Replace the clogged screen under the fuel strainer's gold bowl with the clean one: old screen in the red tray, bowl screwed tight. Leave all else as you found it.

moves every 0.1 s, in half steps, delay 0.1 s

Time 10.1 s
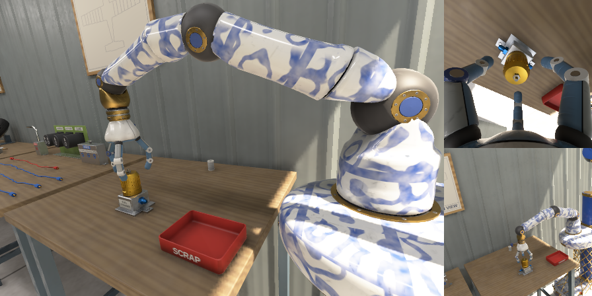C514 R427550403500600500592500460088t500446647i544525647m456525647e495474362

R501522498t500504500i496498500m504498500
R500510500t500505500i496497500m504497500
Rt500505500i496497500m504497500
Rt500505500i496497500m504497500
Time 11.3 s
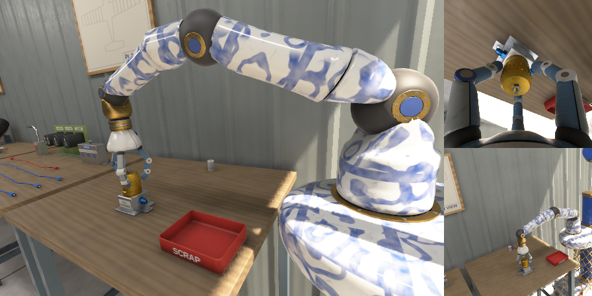C514 R427555402500600500591500460056t500463647i529517647m468518647e494476362

Rt500501500i495497500
R500500500500498500500i495497499
R500500500500488500500t500509497i491495496m510493496
R500500500500476500500t500523491i476486487m527484488
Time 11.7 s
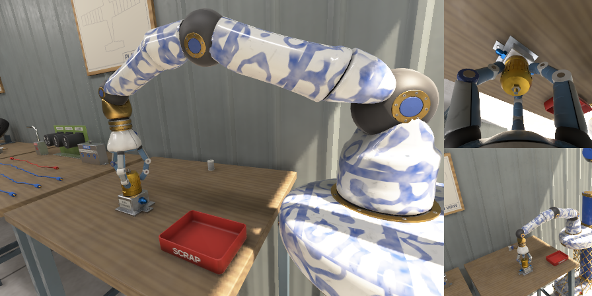C514 R427555403500600500592500461052t500466647i525515647m468519647e494476362

R500500500500454500500t500534484i464479475m540477477
R498498499500434500500t500536482i463476472m543478473
R497498498500412500500m545480473
R498498496499394502500t500534483i467474474m546482473
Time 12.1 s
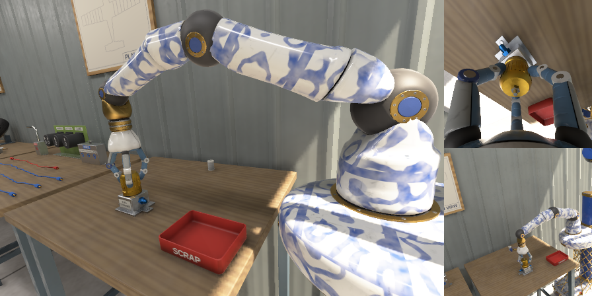C514 R426556403500600500600500496047t500468646i520516646m466514646e494476363

R499498494497384501500m546482473
R501498496498382499500i465475473
R501498496500382500500i463478473m542478475
R499496497499382502500i460480472m539476475
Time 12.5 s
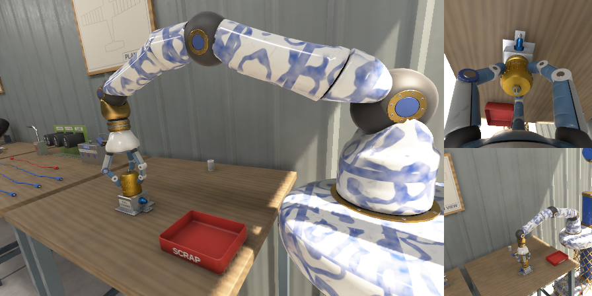C514 R425556402500600500571500570047t500468646i526511646m472519646e495475366

R499498497500384500500
R502498497500384500500i459481472m537474475
R502496497498384499500
R502496497498384499500
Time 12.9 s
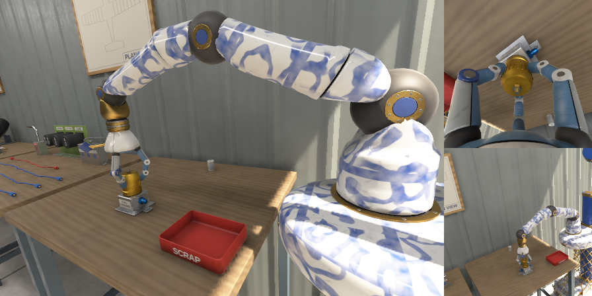C514 R425556402500600501496499600047t500468646i526512646m472519646e497474369

R505498496497384501500
R505498496499386502500
R506496499500386500500
R506496499500384500500
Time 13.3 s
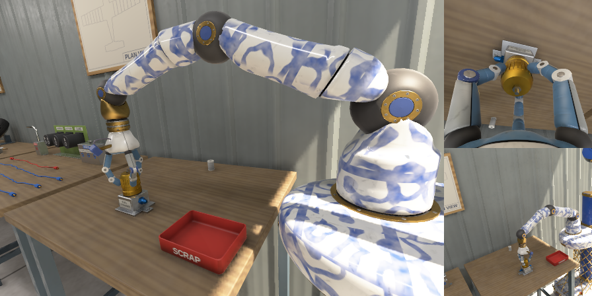C514 R425556401499600500423499564047t500469646i525512646m472519646e499473373

R506496499498384499500i459481472m538474475
R507496500498386499500
R506496502500386500500
R506496502500386500500
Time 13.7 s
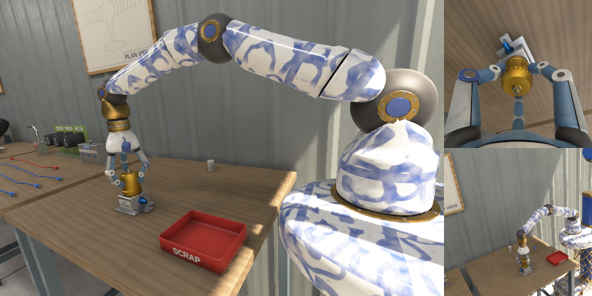C514 R426556401500600500401500486047t500469646i525513646m471519646e500473376

R505496503500386500500e511506527
R505496503500384500500
R504496505499384502500
R502496504499384502500m539473474
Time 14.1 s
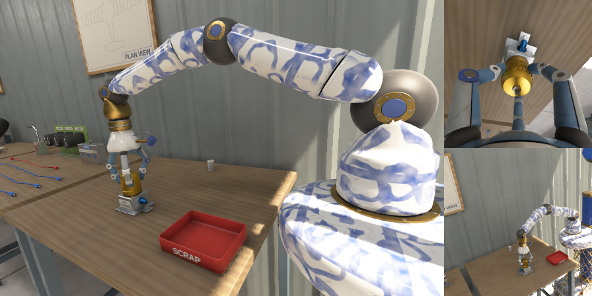C514 R427555401500600500443500418047t500469646i524513646m470518646e503474381

R502496504500384500500
R501496503500386500500
R499496504500386500500
R499496504499384502500
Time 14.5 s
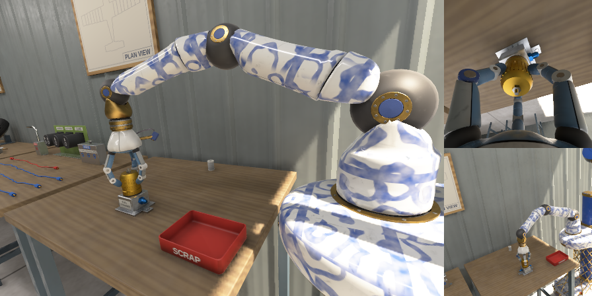C514 R427555402500600500523500403047t500469646i524514646m469518646e504475385

R498496503499384502500
R499496502501388503500
R498496499501406503500
R498496499500430500500
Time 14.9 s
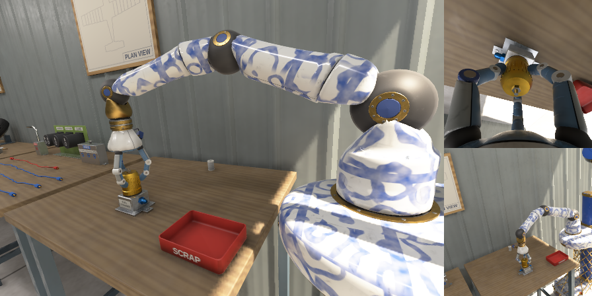C514 R427555403500600500586500449047t500469646i523514646m469517647e505478388

R500496500500460500500m541476473
R501496498
hold
hold
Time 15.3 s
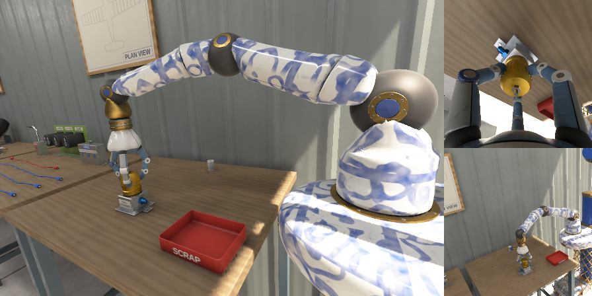C514 R426555403500600500596500472047t500469646i523514646m469517647e505479389

Rt500518493i478489489m523486490
R501496496500504500500t500499500i499500500m500499500
R501496496500506500500i501500500m499500500
R501498496500508500500t500499500i501501500m499501500
R499498497500522500500t500499500i500501500m498501500
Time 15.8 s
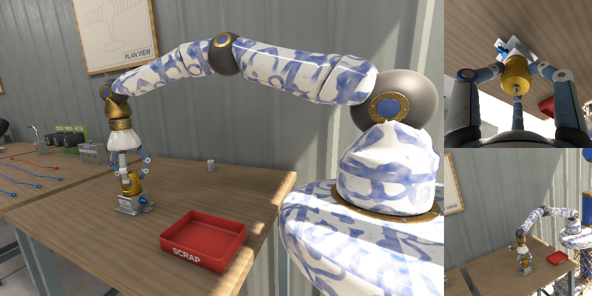C514 R426555403500600500595500470052t500466647i526514647m467518647e505479389

R499498497500540500500t500499500i500502500m498501500
R499498497500572500500t500495500i507506500m496502500
R499500497500598500500i509506499m499501500
R499500497500612500500t500497500
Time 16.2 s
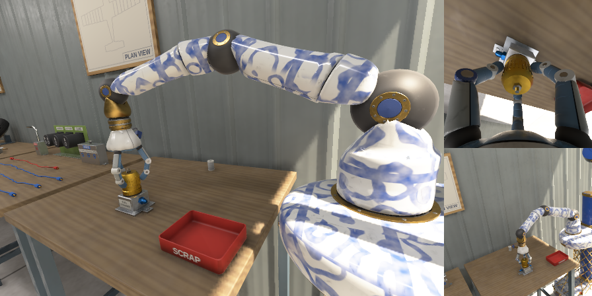C514 R426555402500600500577500436059t500463646i530518647m465519647e504478387

R499500497499614497500t500499500i503501500
R500500500499616497500
R500500500501616498500
R500500500501614498500
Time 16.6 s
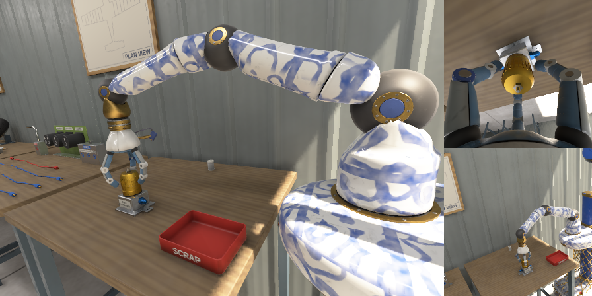C514 R426555402500600500505500400064t500461646i535520647m465520647e503476384

R501500498500614500500
R500500500500614500500
R500498500501614498500
R500500500499616497500
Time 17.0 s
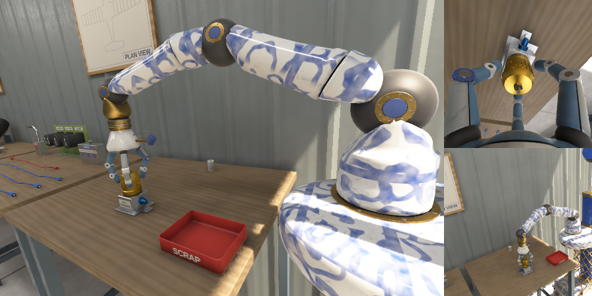C514 R426555402500600500430500429064t500461646i534520647m465520647e502474380

R500500500500616500500
R502498501500614500500e497494491
R500498500501614498500
R500500500501616498500
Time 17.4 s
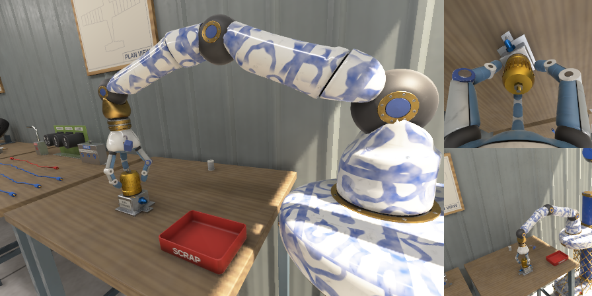C514 R426555402500600500400500503064t500461646i534520647m465520647e501474377

R500500500500616500500
R502500501500616500500
R500500500500614500500
R500500500500616500500
